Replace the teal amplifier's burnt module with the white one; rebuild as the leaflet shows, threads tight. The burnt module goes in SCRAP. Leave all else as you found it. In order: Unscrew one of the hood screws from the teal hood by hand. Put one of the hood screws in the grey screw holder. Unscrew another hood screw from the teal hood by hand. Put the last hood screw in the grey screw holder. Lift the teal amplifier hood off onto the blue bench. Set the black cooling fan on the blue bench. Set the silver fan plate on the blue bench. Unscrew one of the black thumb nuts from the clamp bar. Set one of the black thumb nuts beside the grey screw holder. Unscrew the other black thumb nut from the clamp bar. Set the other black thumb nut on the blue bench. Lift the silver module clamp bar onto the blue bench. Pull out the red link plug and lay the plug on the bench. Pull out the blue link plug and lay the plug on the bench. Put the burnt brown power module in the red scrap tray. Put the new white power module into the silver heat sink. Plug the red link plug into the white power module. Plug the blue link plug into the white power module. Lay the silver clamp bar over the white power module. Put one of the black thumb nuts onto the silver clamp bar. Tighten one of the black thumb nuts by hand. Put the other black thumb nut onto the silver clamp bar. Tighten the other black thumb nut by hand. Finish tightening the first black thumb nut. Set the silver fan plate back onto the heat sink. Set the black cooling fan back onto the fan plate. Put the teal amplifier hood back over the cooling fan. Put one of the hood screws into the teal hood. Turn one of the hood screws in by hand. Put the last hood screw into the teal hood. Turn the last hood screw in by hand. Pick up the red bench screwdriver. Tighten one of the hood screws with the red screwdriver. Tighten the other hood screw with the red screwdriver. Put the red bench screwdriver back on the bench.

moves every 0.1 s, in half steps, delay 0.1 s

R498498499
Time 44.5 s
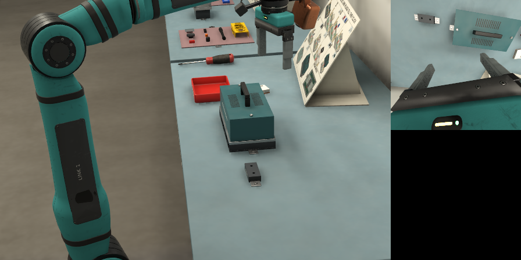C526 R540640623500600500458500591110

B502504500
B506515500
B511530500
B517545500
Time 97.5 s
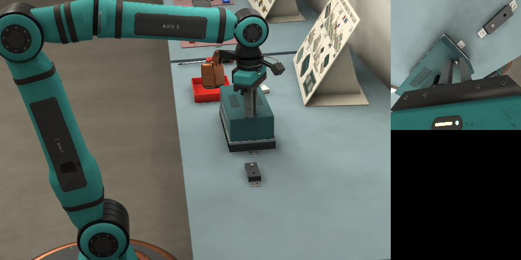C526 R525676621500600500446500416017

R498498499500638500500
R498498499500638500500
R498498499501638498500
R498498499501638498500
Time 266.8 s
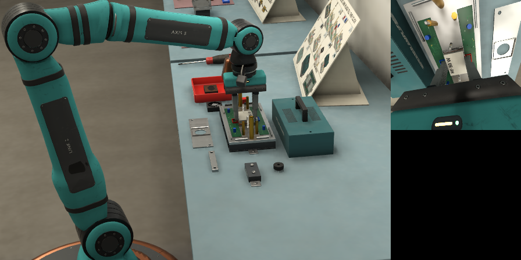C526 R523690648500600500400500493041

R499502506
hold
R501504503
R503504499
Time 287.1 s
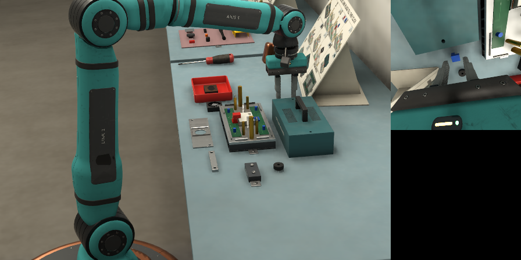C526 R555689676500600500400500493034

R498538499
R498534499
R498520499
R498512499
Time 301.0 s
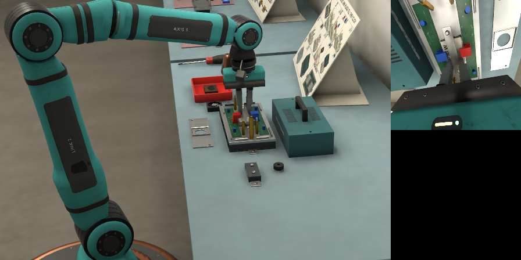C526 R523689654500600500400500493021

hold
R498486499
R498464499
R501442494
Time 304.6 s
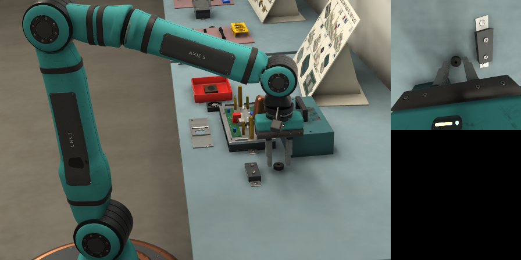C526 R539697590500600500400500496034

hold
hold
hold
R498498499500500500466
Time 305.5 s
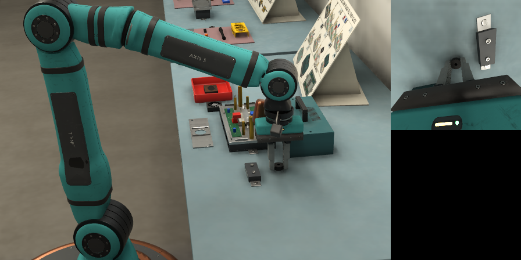C526 R539699590500600500400500496023

hold
R497476503
R494454508500498500500
R490434524501488498500
R484430541500472500500
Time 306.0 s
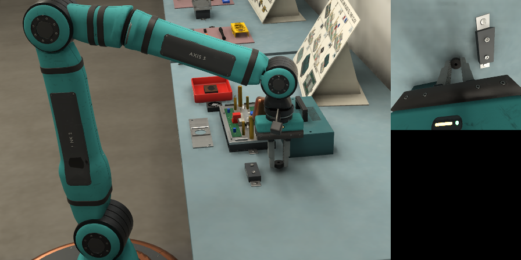C526 R539696591500600500400500496023

R476428564500442500500
R470426583500414500500
R466424597500398500500
R463424604502396501500
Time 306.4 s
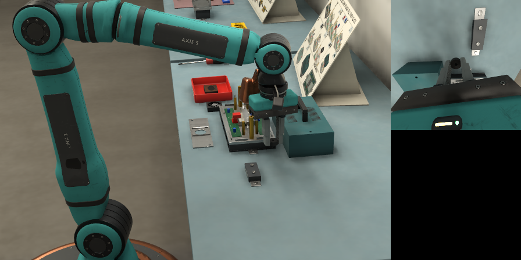C526 R536684600500600500405500468023

R464424607502400501500
R464424607502400501500
R463428604502394501500
R464434602502392501500
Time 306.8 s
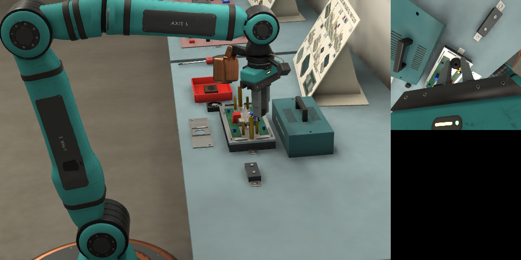C526 R530671618500600500441500419023

R468454593502408501500
R474478578500432500500
R483520549500462500500
R490554524
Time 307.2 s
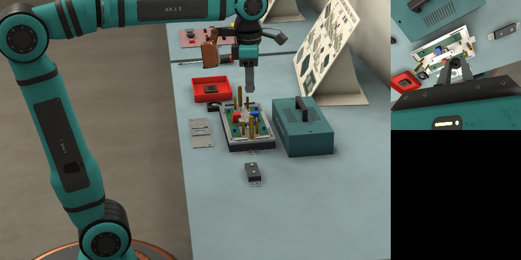C526 R525662634500600500493500400023

R495578507502496501500
R497582501
R498572499
R498554499
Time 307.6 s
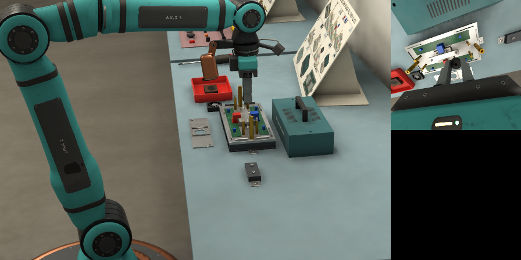C526 R524674638500600500500500400023

R498534499
R498518499
R498508499
hold
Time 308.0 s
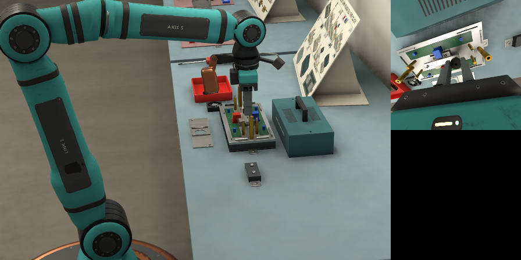C526 R524682638500600500500500400023

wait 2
R498500499
R498504499
R498508499
R498508499
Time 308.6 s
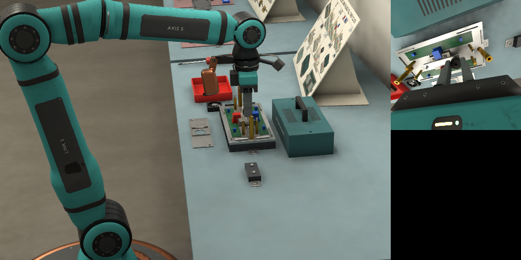C526 R524682638500600500500500400023

R498508499
R498508499
R498508499
hold
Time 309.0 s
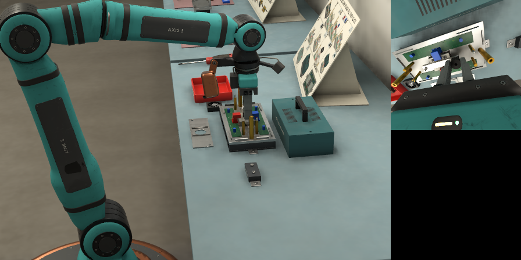C526 R524684637500600500500500400023

hold
hold
R498500499500544500500
R498500499500590500500
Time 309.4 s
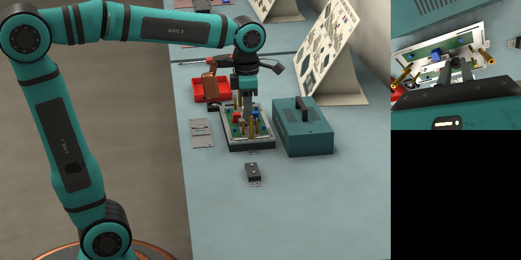C526 R524685637500600500500500400022

R498500499500628500500
R498500499500638500500
R498500499500638500500
R498500499500638500500
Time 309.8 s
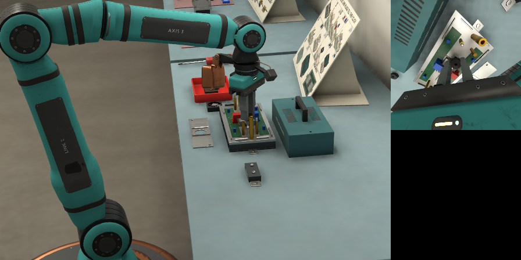C526 R524685637500600500434500425022

R498500499500638500500
R498500499500638500500
R498500499500638500500
R498500499500638500500
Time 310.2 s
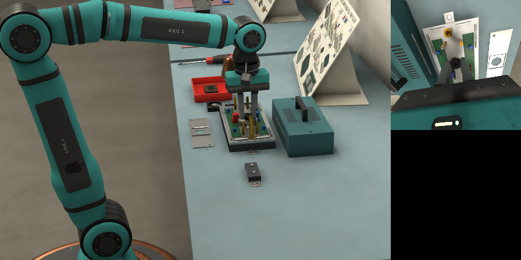C526 R524685637500600500400500498022

R498500499500638500500
R498500499500638500500
R498500499500638500500
R498500499500638500500
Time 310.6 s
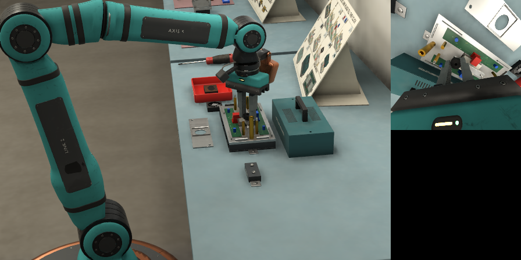C526 R524685637500600500431500572022

R498500499500638500500
R498500499500636500500
R498500499500636500500
R498500499498638499500
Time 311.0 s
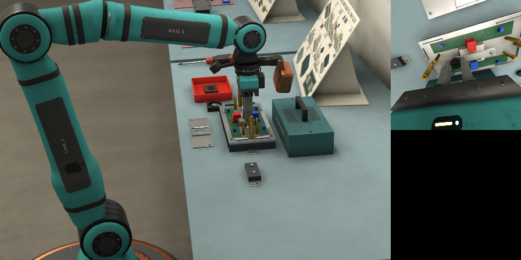C526 R524685637500600500506500600022

R498500499498638499500
R498500499498638499500
R498500499500638500500
R498500499500638500500
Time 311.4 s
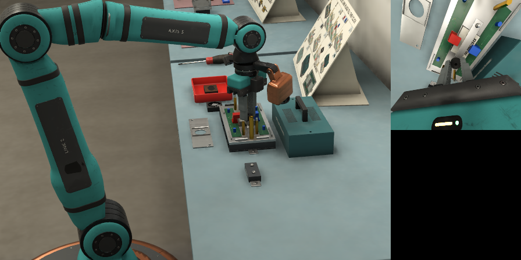C526 R524685637500600500577500563022

R498500499500638500500
R498500499500636500500
R498500499500636500500
R498500499500638500500
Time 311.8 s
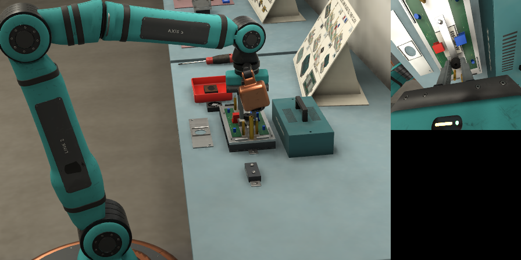C526 R524685637500600500599500486022

R498500499499638502500
R498500499499630502500
R498500499500592500500
R498500499500548500500
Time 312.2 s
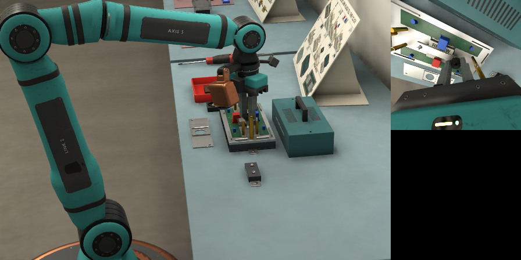C526 R524685637500600500559500419022

hold
hold
hold
R498500499500498500512
hold
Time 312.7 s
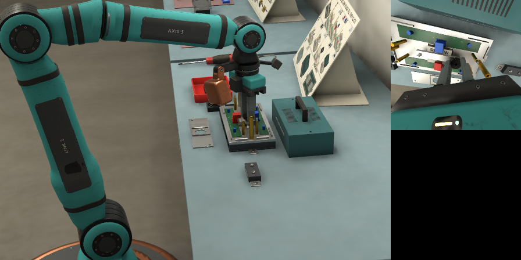C526 R524685637500600500548500412022

hold
hold
R498498499500492500500
R498498499500454500500
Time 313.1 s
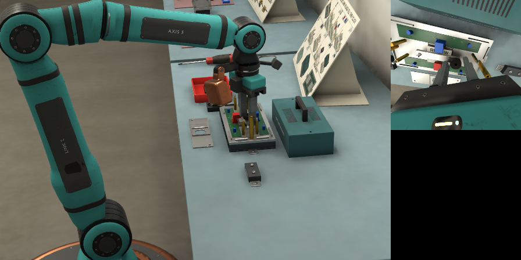C526 R524685637500600500549500413034

R498498499500410500500
R498498499500376500500
R498498499500364500500
R498498499500362500500
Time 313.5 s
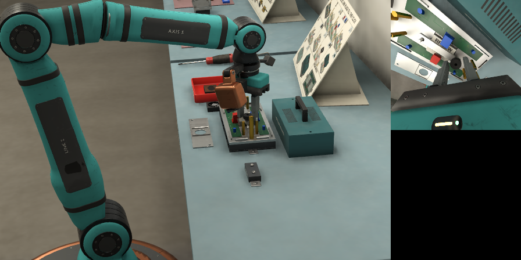C526 R524685637500600500586500449034

R497498501500362500500
R497498501500362500500
R498498499501362498500
R498498499501362498500
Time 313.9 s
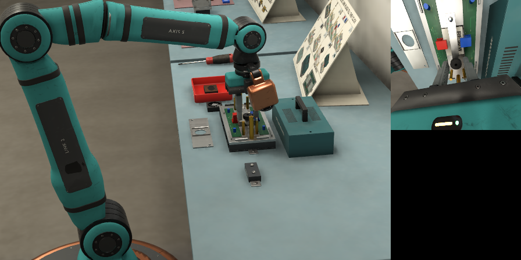C526 R524685637499600500596501529034

R498498499501364498500
R498498499500364500500
R498498499500364500500
R498498499500362500500
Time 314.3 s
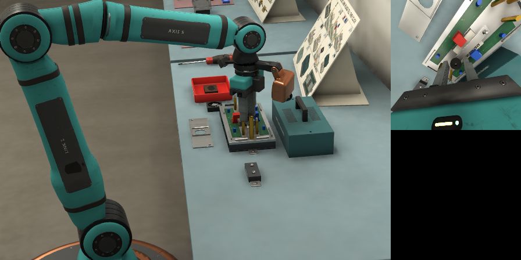C526 R524685637500600500544500590034

R498496499500362500500
R498496499500362500500
R498498499502362501500
R498498499502362501500
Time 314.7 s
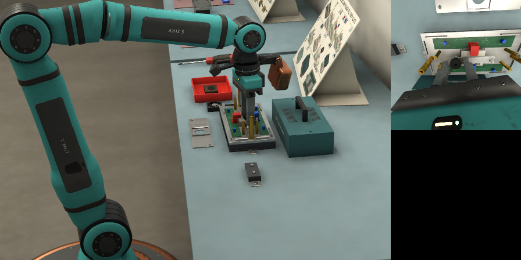C526 R524685637500600499464501593034

R498498499502362501500
R498498499500362500500
R498498499500364500500
R498498499500364500500
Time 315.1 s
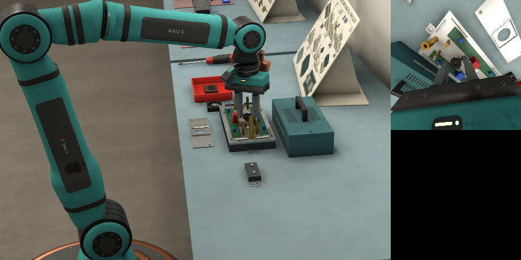C526 R524685637500600500407500536034

R500498500502362501500
R500498500500362500500
R498498499500370500500
R498498499500408500500
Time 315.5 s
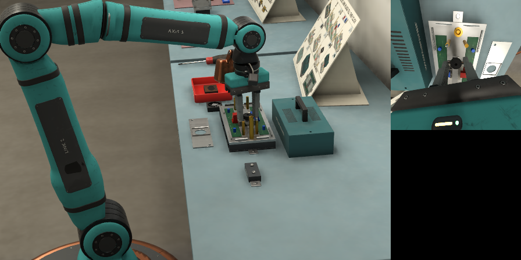C526 R524685637500600500410500456034

hold
hold
hold
hold
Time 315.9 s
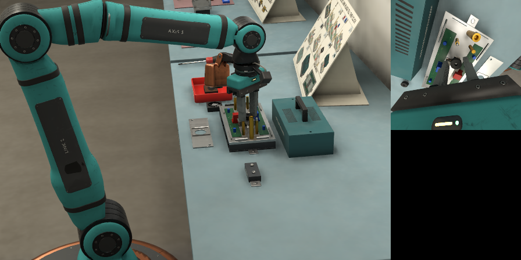C526 R524685637500600500427500431034

R498498499500500500466
hold
hold
hold
R498498499500524500500
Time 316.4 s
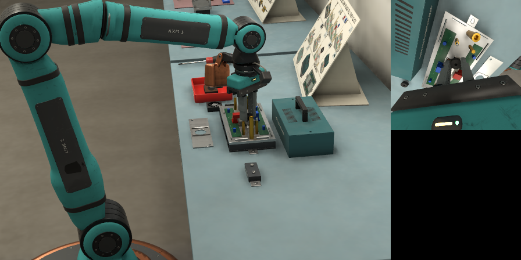C526 R524685637500600500427500431023

R498498499500568500500
R498498499500610500500
R498498499500632500500
R498498499500638500500
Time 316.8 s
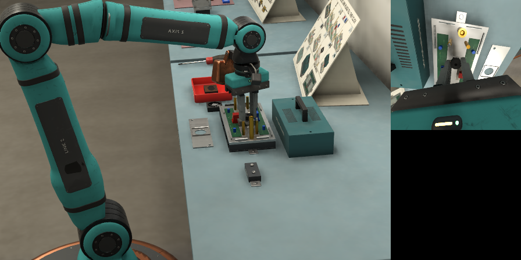C526 R524685637500600500406500467023

R498498499500638500500
R498498499500638500500
R498498499500638500500
R498498499500638500500
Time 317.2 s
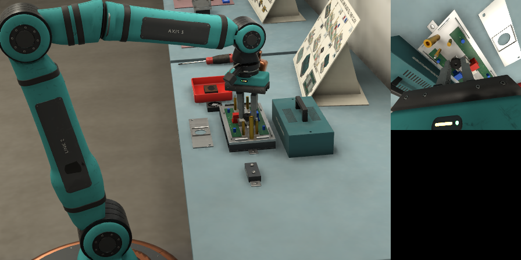C526 R524685637500600500412500547023

R498498499500638500500
R498498499500636500500
R498498499500638500500
R498498499500638500500
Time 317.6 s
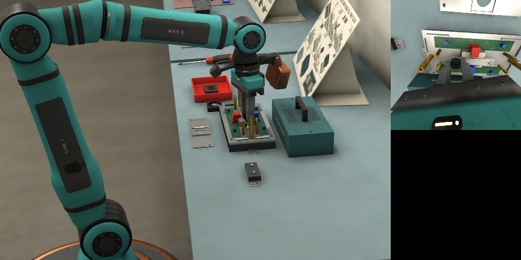C526 R524685637500600500475500597023

R498498499500638500500
R498498499500638500500
R498498499500638500500
R498498499500638500500
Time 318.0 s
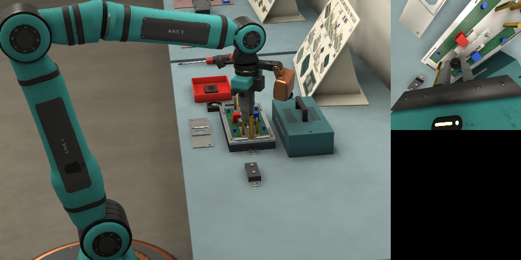C526 R524685637500600500554500584023

R498498499500636500500
R498498499500636500500
R498498499500638500500
R498498499500638500500
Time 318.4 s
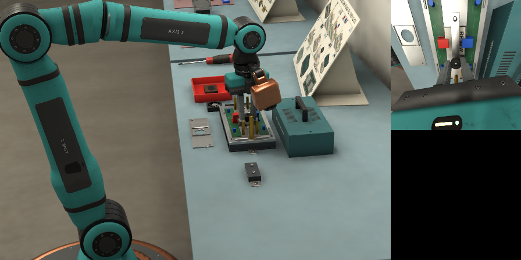C526 R524685637500600500598500518023

R498498499500638500500
R498498499500638500500
R498498499500638500500
R498498499500612500500
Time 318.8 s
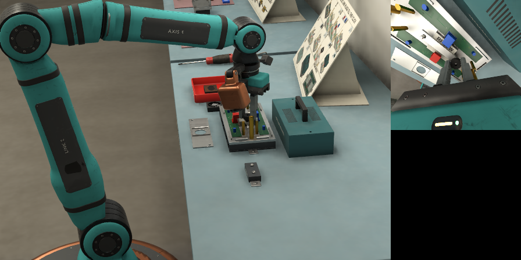C526 R524685637500600500579500439023

R498498499500568500500
R498498499500528500500
hold
hold
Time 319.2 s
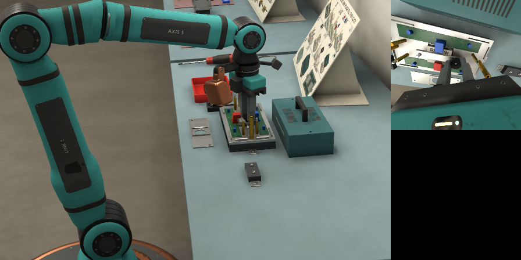C526 R524685637500600500549500413023

hold
R498498499500500500511
hold
hold
hold
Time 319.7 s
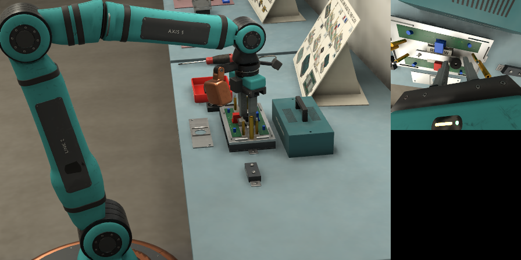C526 R524685637500600500548500413034

R498498499500474500500
R498498499500430500500
R498498499500390500500
R498498499500368500500
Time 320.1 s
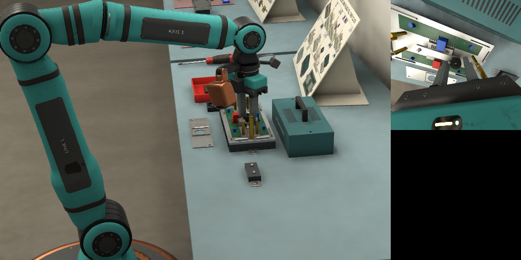C526 R524685637500600500567500426034

R498498499500364500500
R498498499500362500500
R497498501501362498500
R497498501501362498500
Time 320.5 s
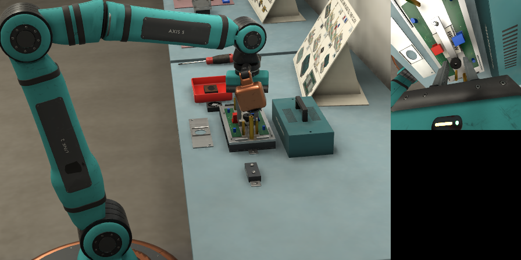C526 R524685637499600500600501498034

R498498499501362498500
R498498499500362500500
R498498499500362500500
R498498499500362500500
